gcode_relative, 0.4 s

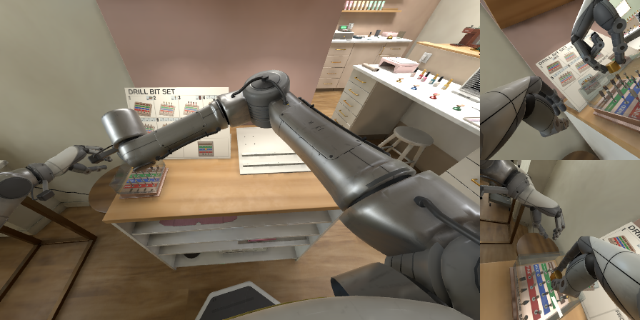R 599 250 103, 4 3 -100, 81 58 5, 7, tips 16 34 134, 17 66 135, 7 49 68, -11 47 60. L 669 382 76, 47 -33 -82, -67 47 -57, 15, tips 16 -35 134, 24 -66 136, 6 -66 135, -11 -67 131. Base. Head -14 45. Camera 135 -16 519, 68 -17 -71, -24 -97 0

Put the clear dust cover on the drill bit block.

T1 G91 G1 X0.0 Y0.3 Z-12.3 A0.0 B0.0 C0.0 S0.0
T1 M100 (thumb) -1.0 0.1 -0.1
T2 G91 G1 X0.0 Y0.0 Z0.0 A0.0 B0.0 C0.0 S14.3
